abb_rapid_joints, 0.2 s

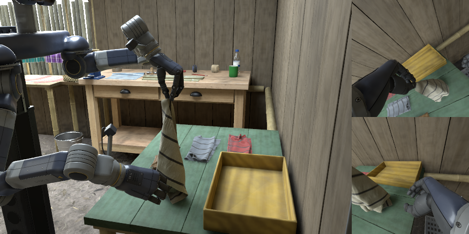R joints 61 40 -55 84 73 -67 12, 556 -224 143, 0 71 -71, 100 0 0, 24, tips 15 27 124, 21 66 125, 4 66 125, -13 67 122, -28 69 109. L joints 8 100 -71 79 61 -97 64, 551 -18 350, 0 1 -100, -100 0 0, 0, tips 15 -39 125, 22 -52 126, 4 -50 125, -12 -47 122, -28 -49 110. Torso joints 571. Base. Camera 816 -923 580, -25 92 -30, 97 26 -2
T_ROB_R: MoveAbsJ [60.7,40.4,-55.0,84.4,73.1,-67.0,11.6], vmax, fine, tool0;
T_ROB_R: g_MoveTo 23.9;
T_ROB_R: Set_thumb [15.1,27.5,124.1];
T_ROB_R: Set_index [20.7,66.2,125.1];
T_ROB_R: Set_middle [4.2,66.5,125.4];
T_ROB_R: Set_ring [-12.9,66.6,121.6];
T_ROB_R: Set_little [-27.8,69.4,109.4];
T_ROB_L: MoveAbsJ [8.5,99.7,-70.9,78.8,60.6,-96.7,64.2], vmax, fine, tool0;
T_ROB_L: g_MoveTo 0.0;
T_ROB_L: Set_thumb [15.2,-39.1,125.0];
T_ROB_L: Set_index [22.2,-52.5,126.3];
T_ROB_L: Set_middle [4.3,-50.2,124.7];
T_ROB_L: Set_ring [-12.4,-46.7,121.6];
T_ROB_L: Set_little [-27.7,-49.3,109.5];
Set_torso [571.1];
Set_base [0.0,0.0,0.0];

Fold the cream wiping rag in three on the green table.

T_ROB_R: g_MoveTo 23.6;
T_ROB_R: Set_thumb [15.2,28.0,124.1];
T_ROB_R: Set_middle [4.2,66.6,125.4];
T_ROB_R: Set_ring [-12.8,66.9,122.1];
T_ROB_L: MoveAbsJ [8.5,99.7,-70.9,78.8,60.5,-96.7,64.3], vmax, fine, tool0;
T_ROB_L: Set_thumb [17.7,-65.6,113.4];
T_ROB_L: Set_index [19.4,-35.6,119.0];
T_ROB_L: Set_middle [4.7,-44.2,121.6];
T_ROB_L: Set_ring [-12.4,-46.4,121.9];
T_ROB_L: Set_little [-27.6,-49.7,109.5];
